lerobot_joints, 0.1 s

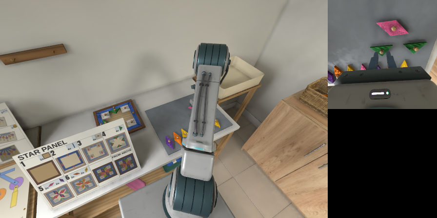R joints 37 51 -4 96 5 33 -44, 477 -347 54, 0 -1 -100, 1 -100 1, 23. Torso joints 568. Base. Camera -5 117 798, 60 -28 -75, -43 -90 0
{"j1.pos": 36.8, "j2.pos": 50.9, "j3.pos": -3.9, "j4.pos": 95.9, "j5.pos": 4.9, "j6.pos": 33.0, "j7.pos": -44.1, "grip.pos": 21, "t1.pos": 568.5, "forward.pos": 0.0, "left.pos": 0.0, "turn_left.pos": 0.0}

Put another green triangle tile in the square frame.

{"j1.pos": 36.7, "j2.pos": 51.9, "j3.pos": -3.9, "j4.pos": 95.9, "j5.pos": 5.0, "j6.pos": 32.1, "j7.pos": -44.0, "grip.pos": 21, "t1.pos": 568.4, "forward.pos": 0.0, "left.pos": 0.0, "turn_left.pos": 0.0}
